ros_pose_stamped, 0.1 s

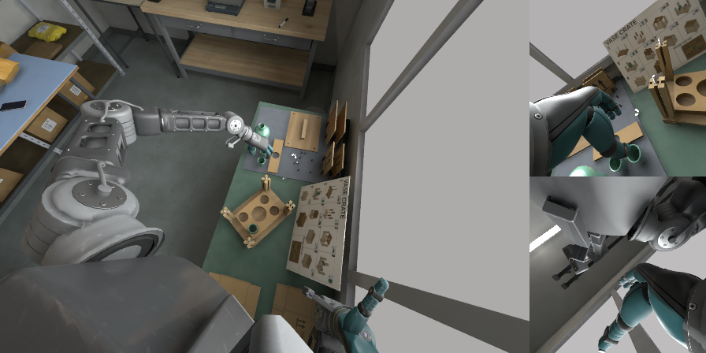R 255 -161 636, 67 20 72, -68 -23 70, 96, tips 15 -12 123, 21 106 124, 4 106 125, -13 107 122. L 469 339 198, 0 -1 -100, -59 81 -1, 56, tips 15 -11 124, 24 -83 125, 6 -83 125, -10 -40 66. Base. Head 45 69. Camera 200 40 943, 26 26 -93, 71 -71 0
right_pose: {position: {x: 0.2547, y: -0.1610, z: 0.6358}, orientation: {x: 0.228, y: 0.299, z: 0.752, w: 0.542}}
right_gripper: {position: 0.0960}
right_thumb: {thumb_x: 0.0149, thumb_y: -0.0121, thumb_z: 0.1230}
right_index: {index_x: 0.0211, index_y: 0.1057, index_z: 0.1242}
right_middle: {middle_x: 0.0039, middle_y: 0.1064, middle_z: 0.1253}
right_ring: {ring_x: -0.0125, ring_y: 0.1068, ring_z: 0.1216}
left_pose: {position: {x: 0.4685, y: 0.3394, z: 0.1981}, orientation: {x: -0.311, y: 0.950, z: -0.004, w: 0.001}}
left_gripper: {position: 0.0562}
left_thumb: {thumb_x: 0.0146, thumb_y: -0.0115, thumb_z: 0.1242}
left_index: {index_x: 0.0237, index_y: -0.0826, index_z: 0.1253}
left_middle: {middle_x: 0.0063, middle_y: -0.0828, middle_z: 0.1249}
left_ring: {ring_x: -0.0099, ring_y: -0.0399, ring_z: 0.0663}
base: {forward: 0.0000, left: 0.0000, turn_left: 0.000}
head: {pan: 0.784, tilt: 1.200}

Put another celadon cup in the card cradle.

right_pose: {position: {x: 0.2545, y: -0.1613, z: 0.6359}, orientation: {x: 0.227, y: 0.300, z: 0.752, w: 0.542}}
right_thumb: {thumb_x: 0.0149, thumb_y: -0.0120, thumb_z: 0.1231}
right_index: {index_x: 0.0211, index_y: 0.1056, index_z: 0.1242}
right_middle: {middle_x: 0.0039, middle_y: 0.1063, middle_z: 0.1253}
right_ring: {ring_x: -0.0126, ring_y: 0.1067, ring_z: 0.1216}
left_pose: {position: {x: 0.4923, y: 0.3589, z: 0.1462}, orientation: {x: -0.336, y: 0.942, z: -0.002, w: 0.005}}
left_gripper: {position: 0.0567}
left_thumb: {thumb_x: 0.0147, thumb_y: -0.0111, thumb_z: 0.1242}
left_index: {index_x: 0.0236, index_y: -0.0827, index_z: 0.1253}
left_middle: {middle_x: 0.0062, middle_y: -0.0830, middle_z: 0.1250}
left_ring: {ring_x: -0.0099, ring_y: -0.0399, ring_z: 0.0664}
base: {forward: 0.0001, left: 0.0000, turn_left: 0.000}
head: {pan: 0.782, tilt: 1.200}
